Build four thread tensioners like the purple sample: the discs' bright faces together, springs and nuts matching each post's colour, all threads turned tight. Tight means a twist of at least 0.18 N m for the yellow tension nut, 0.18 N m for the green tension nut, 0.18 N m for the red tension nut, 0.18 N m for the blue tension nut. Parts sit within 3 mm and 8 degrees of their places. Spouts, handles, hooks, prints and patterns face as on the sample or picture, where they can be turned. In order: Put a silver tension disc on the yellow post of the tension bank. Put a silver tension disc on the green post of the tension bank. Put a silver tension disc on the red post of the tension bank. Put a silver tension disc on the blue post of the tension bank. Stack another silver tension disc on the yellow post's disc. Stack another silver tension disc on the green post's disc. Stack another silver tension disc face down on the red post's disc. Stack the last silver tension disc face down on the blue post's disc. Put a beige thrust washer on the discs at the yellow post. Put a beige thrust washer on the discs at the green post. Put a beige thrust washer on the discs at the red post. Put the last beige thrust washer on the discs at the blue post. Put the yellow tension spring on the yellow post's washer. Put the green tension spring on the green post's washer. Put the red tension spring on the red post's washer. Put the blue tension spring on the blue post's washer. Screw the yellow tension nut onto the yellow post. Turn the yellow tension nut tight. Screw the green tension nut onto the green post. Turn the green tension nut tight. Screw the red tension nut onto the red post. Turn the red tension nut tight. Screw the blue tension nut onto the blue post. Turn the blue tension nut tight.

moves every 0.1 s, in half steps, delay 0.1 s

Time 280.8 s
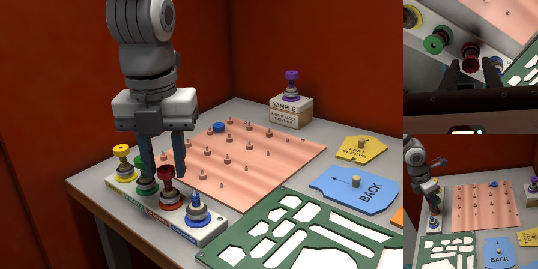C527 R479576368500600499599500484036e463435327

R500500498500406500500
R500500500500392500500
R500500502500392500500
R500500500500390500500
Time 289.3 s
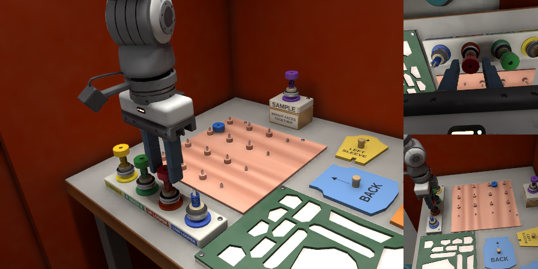C527 R479576368500600500416500554036e463435328

R500500500500390500500
R500498500500390500500
R500498500500390500500
R500500500500390500500
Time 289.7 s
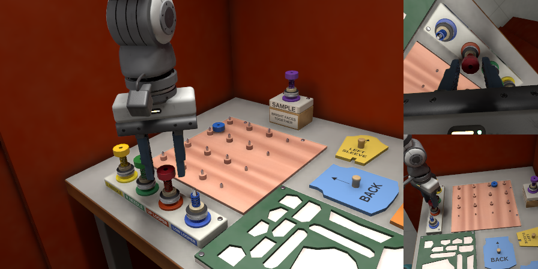C527 R479576368499600500403499475036e463435328

R500500500500392500500
R500500500500392498500
R500500498500390498500
R500500498500390500500
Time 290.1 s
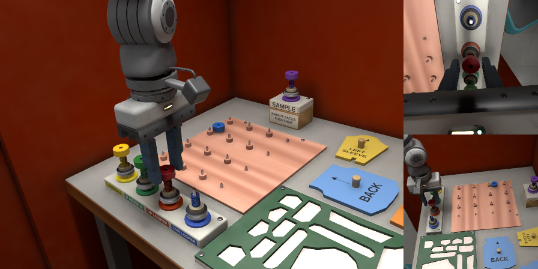C527 R479576368500600499453499412036e463435328

R500500500500390500500
R500500500500390500500
R500500500500390500500
R500500500500392500500
